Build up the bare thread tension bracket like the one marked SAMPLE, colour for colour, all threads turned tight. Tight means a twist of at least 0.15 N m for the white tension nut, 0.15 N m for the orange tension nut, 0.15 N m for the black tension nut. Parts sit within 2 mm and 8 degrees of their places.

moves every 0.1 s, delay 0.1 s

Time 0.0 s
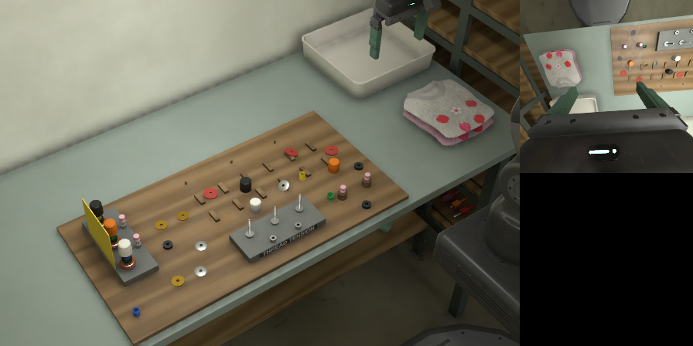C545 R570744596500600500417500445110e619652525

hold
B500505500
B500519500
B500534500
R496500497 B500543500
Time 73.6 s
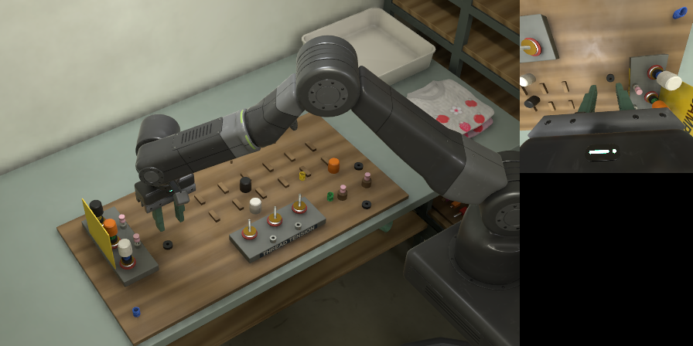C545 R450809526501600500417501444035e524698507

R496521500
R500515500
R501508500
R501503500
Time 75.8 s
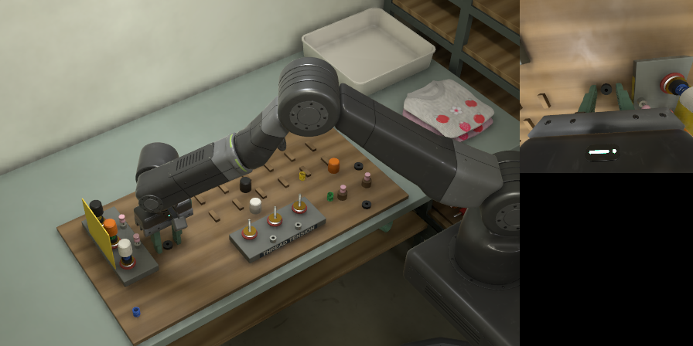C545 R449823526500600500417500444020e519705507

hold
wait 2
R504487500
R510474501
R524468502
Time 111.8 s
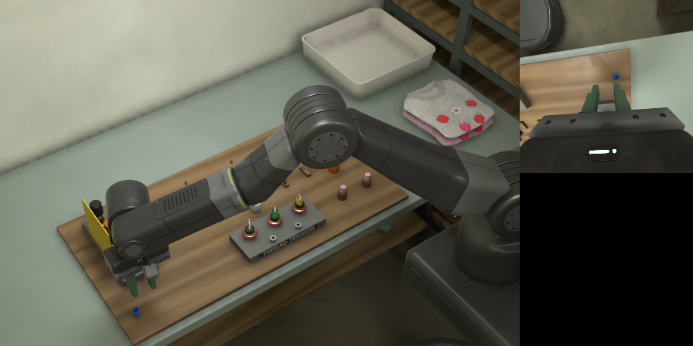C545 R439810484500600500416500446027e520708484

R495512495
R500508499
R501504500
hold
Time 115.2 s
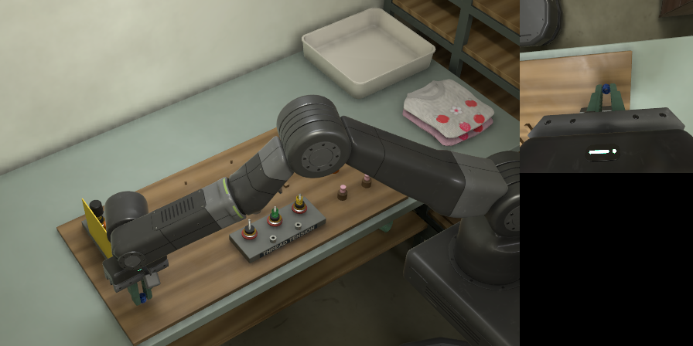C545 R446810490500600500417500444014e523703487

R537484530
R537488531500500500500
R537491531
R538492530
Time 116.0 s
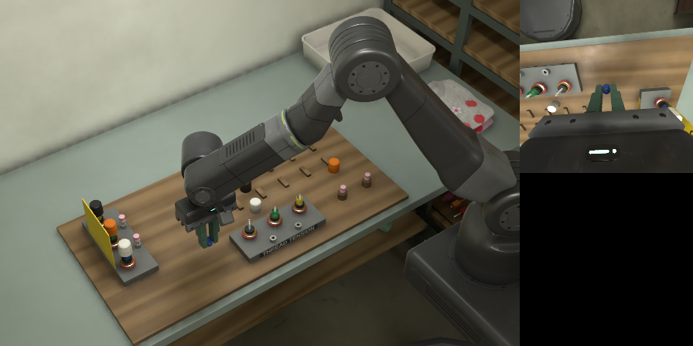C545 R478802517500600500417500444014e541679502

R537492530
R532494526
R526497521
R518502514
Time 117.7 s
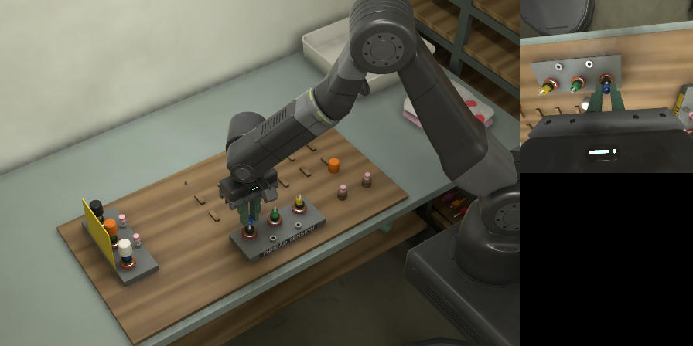C545 R493808529500600500417500444014e545676509

R501509500500500500509
R501504500
hold
hold
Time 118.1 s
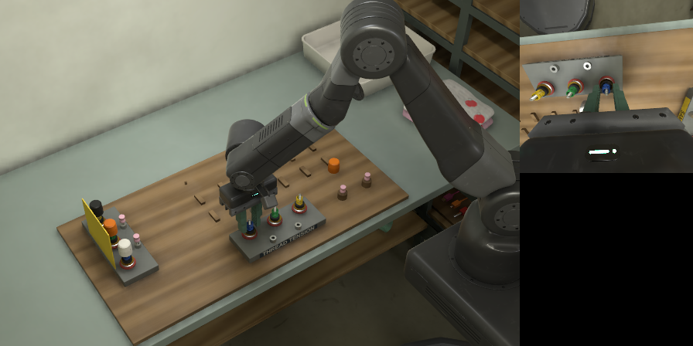C545 R493811529500600500417500444023e543677509

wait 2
R501489500500498501500
R501479502500496501516
R503474510500491500500
R503475519500486500500
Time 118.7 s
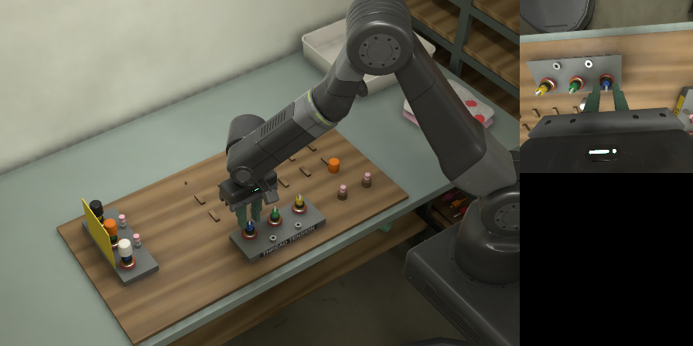C545 R493804531500600500421500438023e548673510

R504484529500484500500
R505496534500484500500
R505508535500484500500
R505514532500485500500
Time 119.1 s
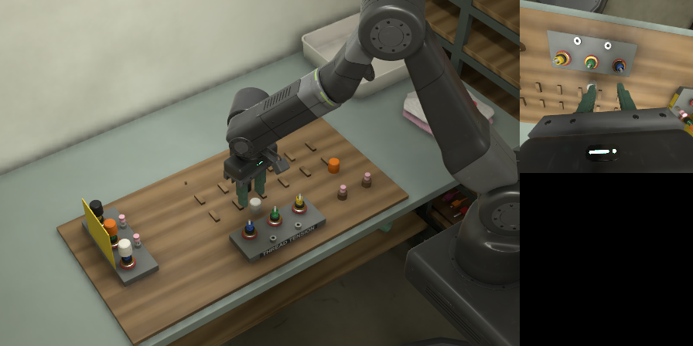C545 R494801545500600500439500421039e549673517

R504518524500487500500
R503519514501490500500
R502517507501495500500
R501513502
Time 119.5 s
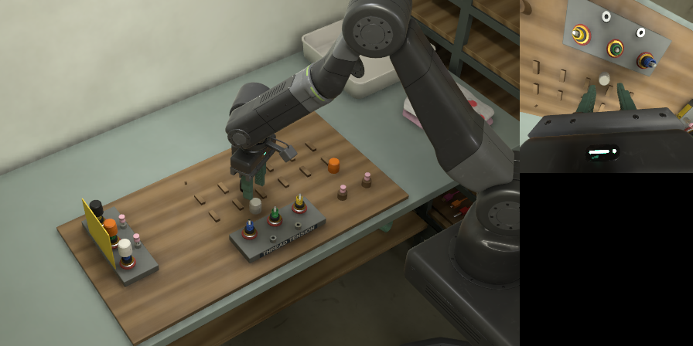C545 R495810552500600500451500413039e544678523

R501507500
R501503499
hold
hold
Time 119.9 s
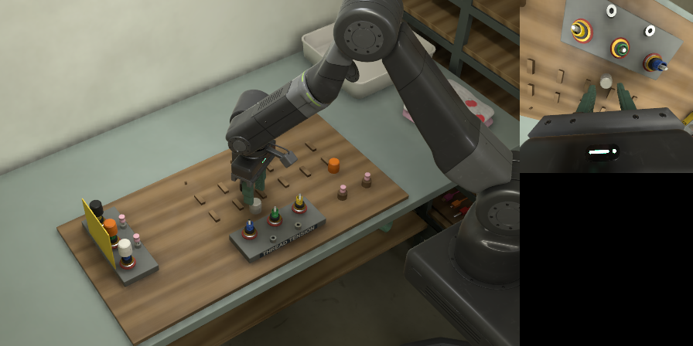C545 R495812552500600500451500413039e543679523

R501499500
hold
R502500500
R502508500
R503516500
R503517500
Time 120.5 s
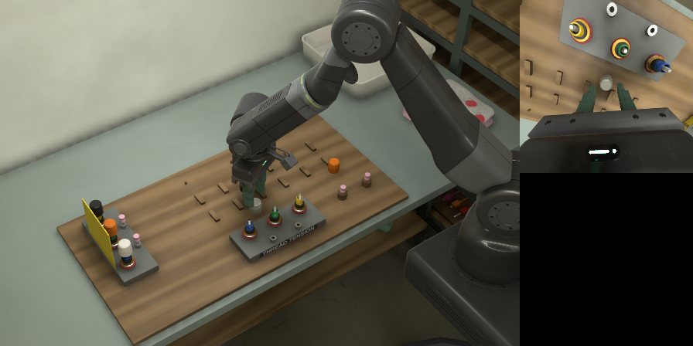C545 R496816553500600500451500413039e541681524

R502513500
R501509499
R501506499
hold
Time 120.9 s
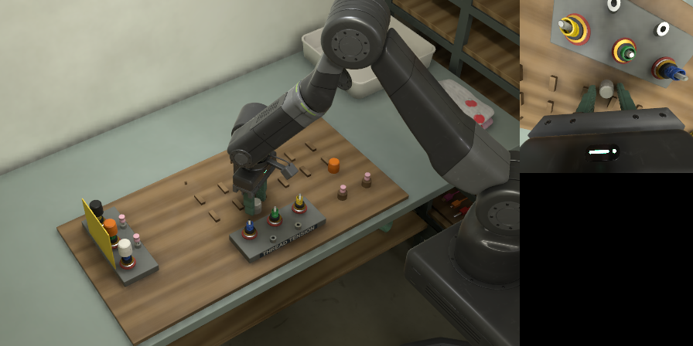C545 R496821552500600500451500413039e538684524

hold
R501499500500499500483
hold
hold
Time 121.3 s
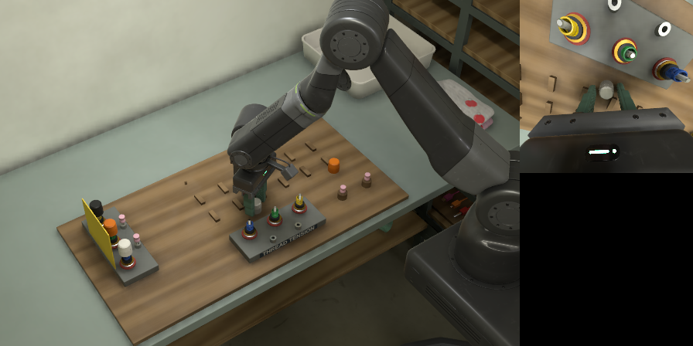C545 R496821552500600500452500412039e538684524

hold
hold
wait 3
R501490499500498500500
R501480498500494500500
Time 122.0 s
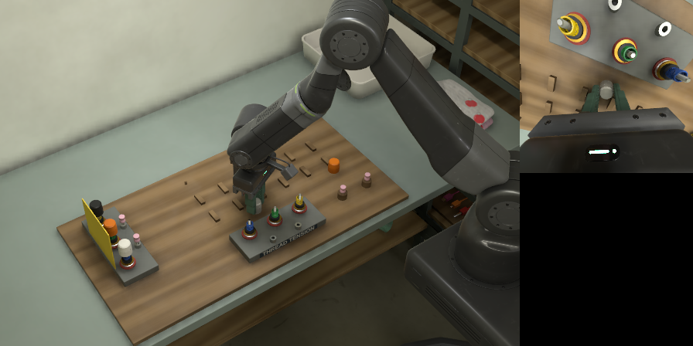C545 R496819552500600500453500412026e539684524

R501472494500489501500
R500469488500486500500
R498470481500485500500
R498475475500485500500
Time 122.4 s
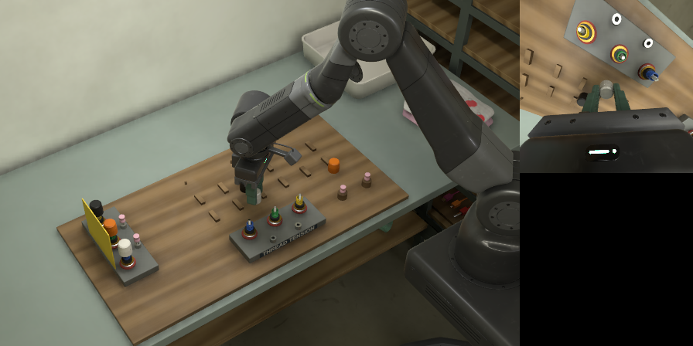C545 R495806546500600500474500404026e546676519

R498481470500485500500
R497485468500486500500
R497490471499488500500
R498494476499490500500
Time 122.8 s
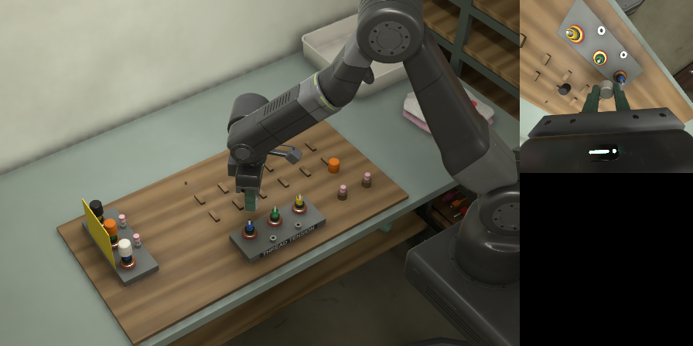C545 R493800534500600500492500400026e550672511

R499500484500494500500
R500504490
R500505495
R500503498
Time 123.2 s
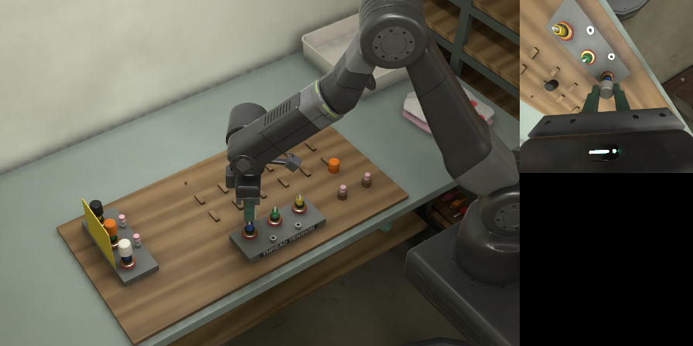C545 R493801529500600500497500400026e549672509

R501501500
hold
hold
hold
R501500500
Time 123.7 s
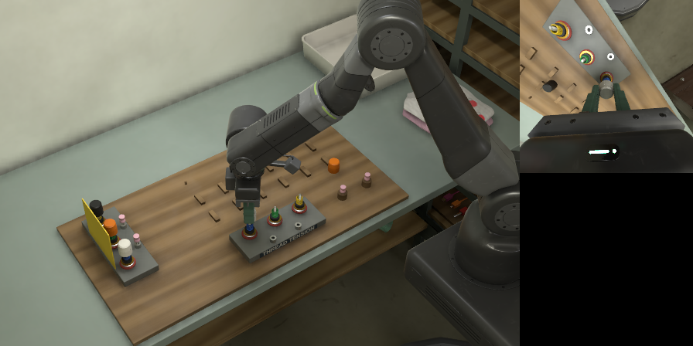C545 R493802529500600500497500400026e549672509

R501502500
R501504500
R501504500
R501503500
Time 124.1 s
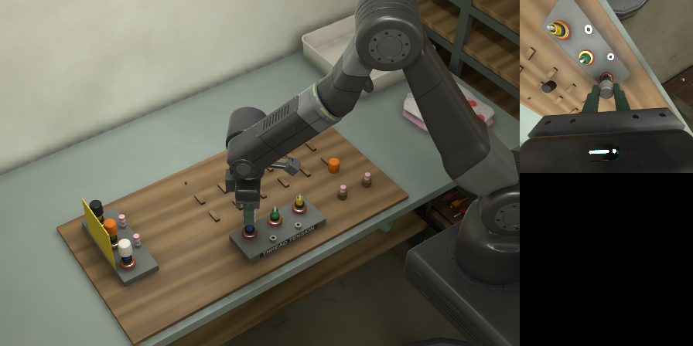C545 R493804529500600500497500400026e548673509

R501502500500503500490
R501501500500520500500
R501500500500539500500
R501500500500548500500
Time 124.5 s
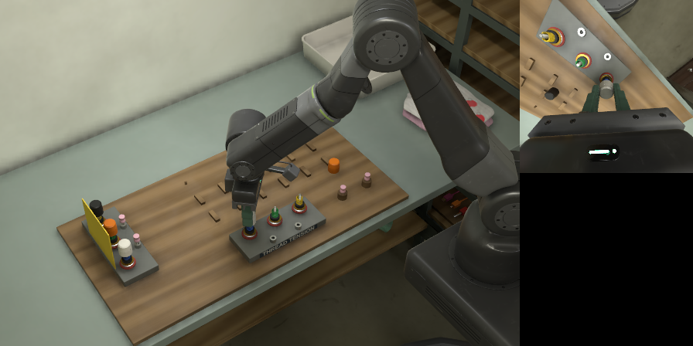C545 R493804529500600500467500406025e547674509

R501500500500549500500
R501500500500548500500
R501500500500548500500
R501500500500549500500
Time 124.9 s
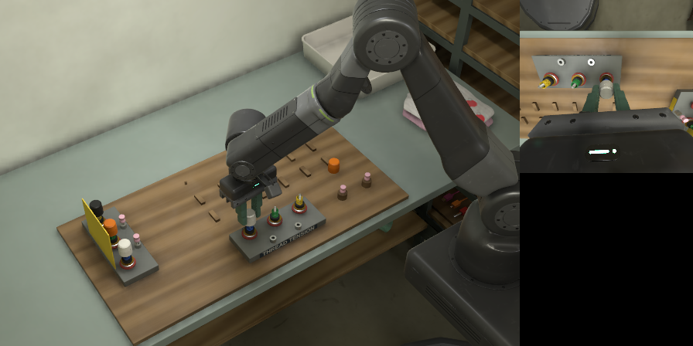C545 R493804529500600500412500452025e547674509

R501500500500549500500
R501500500500549500500
R501500500500549500500
R501500500500549500500
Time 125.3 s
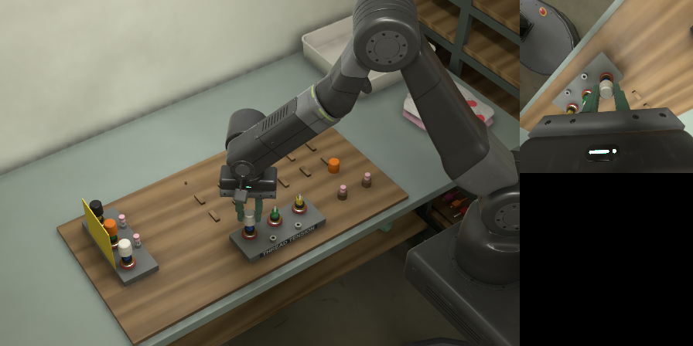C545 R493804529500600500406500533025e547674509

R501500500500549500500
R501500500500549500500
R501500500500549500500
R501500500500549500500
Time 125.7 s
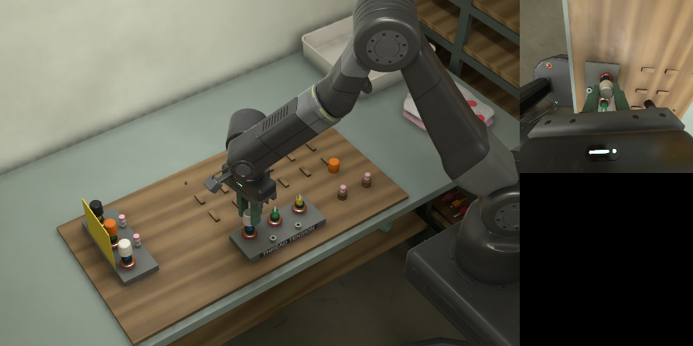C545 R493804529500600500445500584025e547674509

R501500500500545500500
R501500500500528500500
R501500500500510500500
hold
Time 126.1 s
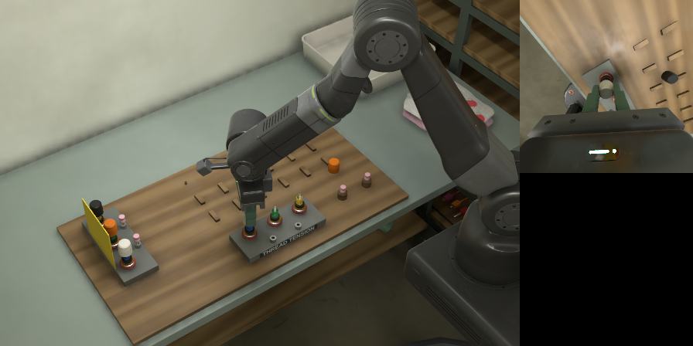C545 R493804529500600500486500599025e547674509

hold
R501500500500500500510
R501500500500500500509
hold
hold
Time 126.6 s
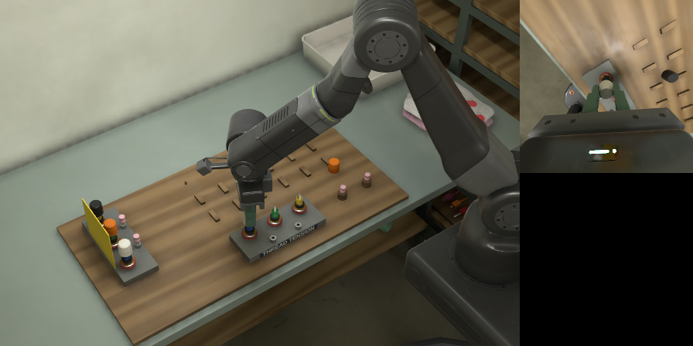C545 R493805529500600500486500599034e547674509

R501499500500496500500
R501499500500477500500
R501499500500456500500
R501500500500447500500
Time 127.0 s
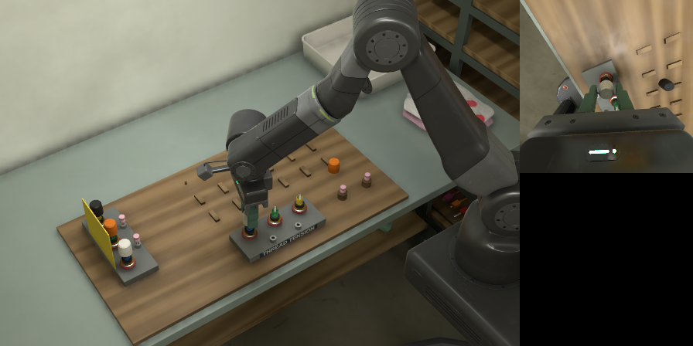C545 R493804529500600500453500588034e547674509

R501499500500445500500
R501499500500445500500
R501499500500445500500
R501500500500445500500
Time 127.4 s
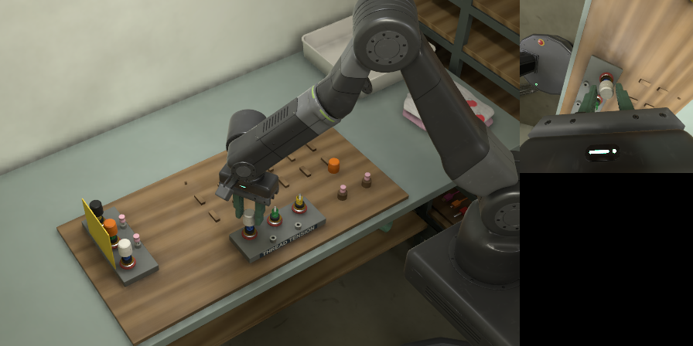C545 R493804529500600500403500525034e547674509

R501500500499445500500
R501499500499445500500
R501499500500445500500
R501499500500445500500
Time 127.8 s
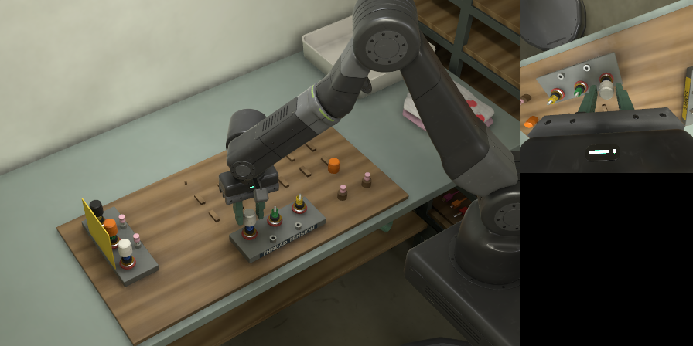C545 R493805529500600500423500436034e547674509

R501500500500445500500
R501500500500445500500
R501500500500445500500
R501499500500445500500
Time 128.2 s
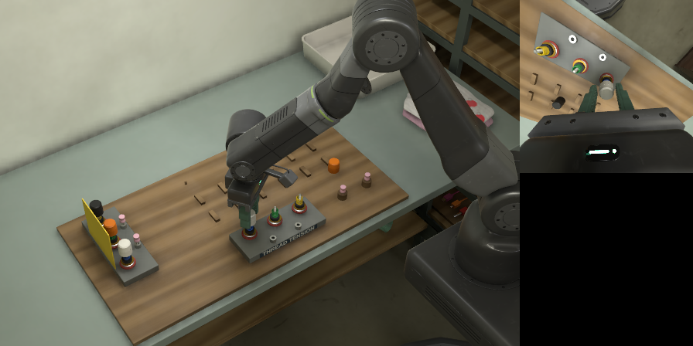C545 R493805529500600500485500401034e547674509

R501499500500445500500
R501499500500445500500
R501499500500445500500
R501500500500445501500
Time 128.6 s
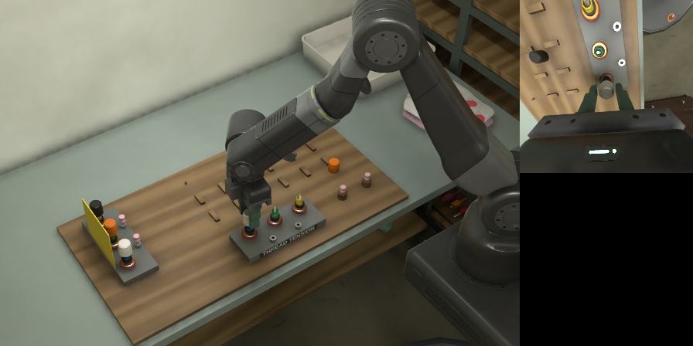C545 R493805529501600500563500422034e547674509

R501500500500445501500
R501499500500445500500
R501499500500445500500
R501499500500445500500
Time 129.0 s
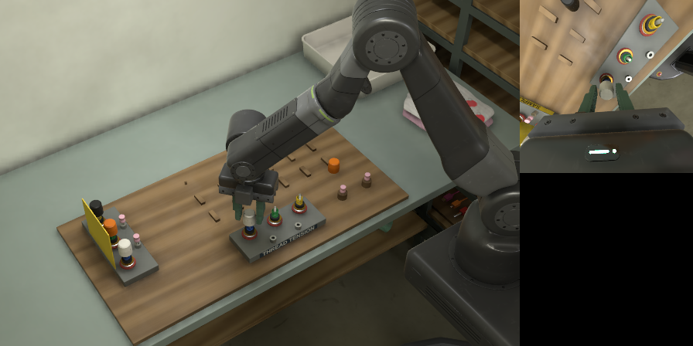C545 R493805529500600500600500495034e547674509

R501499500500445500500
R501499500500445500500
R501500500500445500500
R501500500500445500500
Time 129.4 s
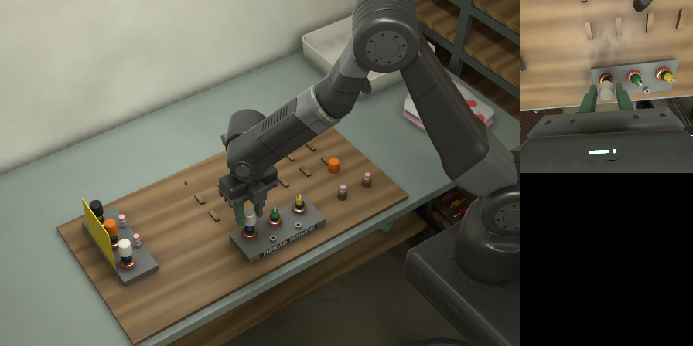C545 R493805529500600500571500571034e547674509

R501499500500448500500
R501499500500468500500
R501499500500489501500
hold
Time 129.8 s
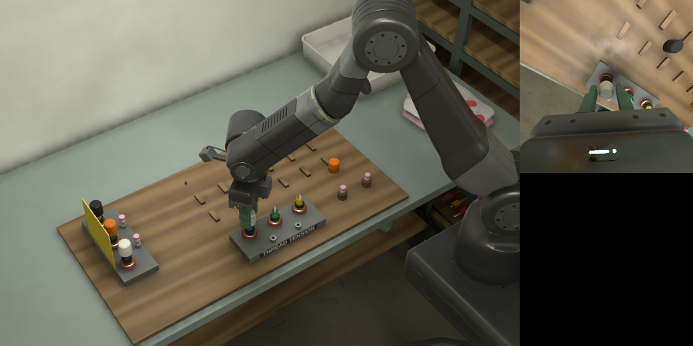C545 R493805529500600500528500596034e547674509

R502499500500500500481
hold
R501500500
hold
hold
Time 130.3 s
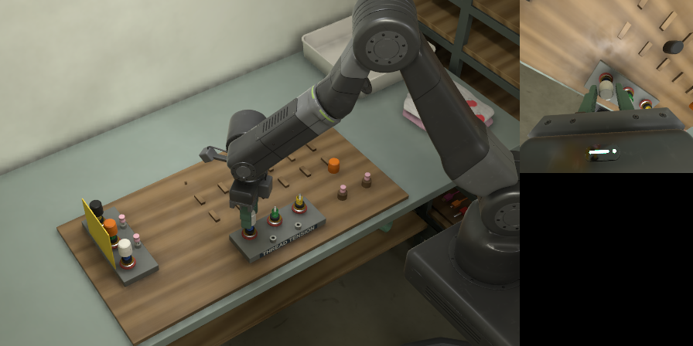C545 R493805529500600500528500596027e547674509

hold
R501499500500504500500
R501499500500523500500
R501499500500544500500
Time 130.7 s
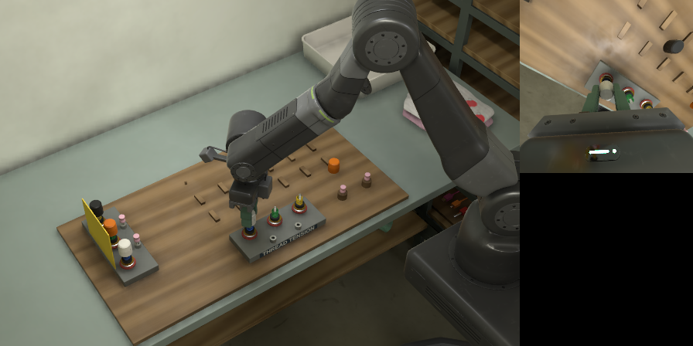C545 R493805529500600500535500594026e547674509

R501499500500553500500
R501499500500555500500
R501499500500555500500
R501499500500555500500
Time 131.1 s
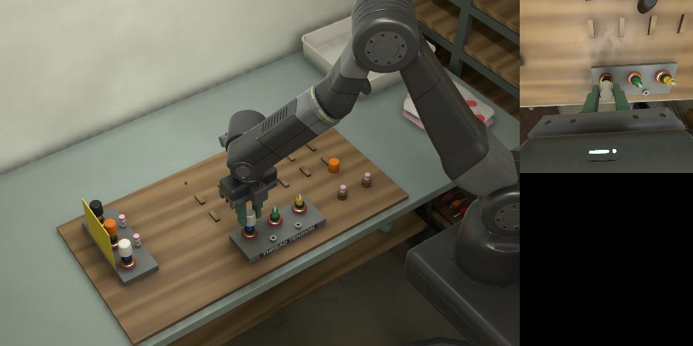C545 R493805529500600500595500531026e547674509

R501499500500555500500
R501499501500555500500
R501499501500555500500
R501499500501556500500
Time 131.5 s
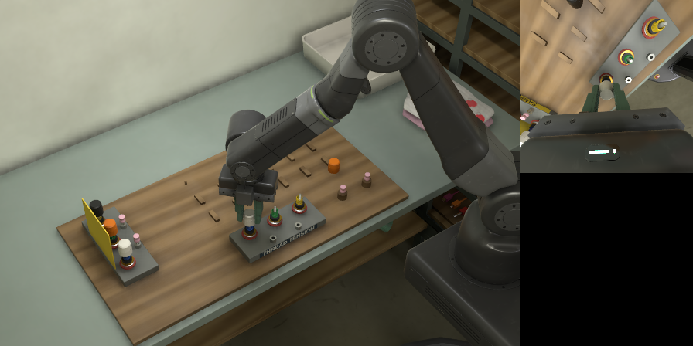C545 R493805529500600500587500450026e547674509

R501499500501556500500
R501499500500555500500
R501499500500555500500
R501499500500555500500
